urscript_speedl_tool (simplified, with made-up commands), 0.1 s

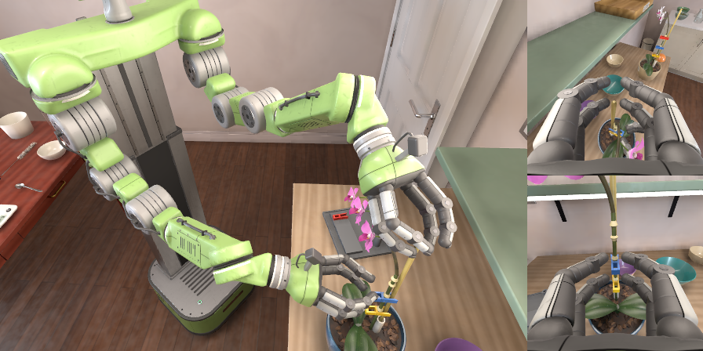R 163 559 273, 96 23 -13, -13 0 -99, 17, tips 18 -16 147, 18 17 147, -18 17 147, -18 -17 146. L 215 384 257, 32 47 -82, -93 -1 -37, 13, tips 18 15 147, 18 -14 147, -18 -15 147, -18 15 146. Base. Camera 826, -3 68 73, 100 5 0

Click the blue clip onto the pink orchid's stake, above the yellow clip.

right: speedl(in_tool([0.000, 0.000, 0.000, 0.00, 0.00, 0.00]), a=5)
right: rq_move(240)
right: set_thumb([0.000, 0.011, 0.000])
right: set_index([0.000, -0.012, 0.000])
right: set_middle([0.000, -0.012, 0.000])
right: set_ring([0.000, 0.000, 0.000])
left: speedl(in_tool([0.000, 0.000, 0.000, 0.00, 0.00, 0.00]), a=5)
left: rq_move(228)
left: set_thumb([0.000, 0.000, 0.000])
left: set_index([0.000, 0.000, 0.000])
left: set_middle([0.000, 0.000, 0.000])
left: set_ring([0.000, 0.000, 0.000])
set_base([0.000, 0.000, 0.00])
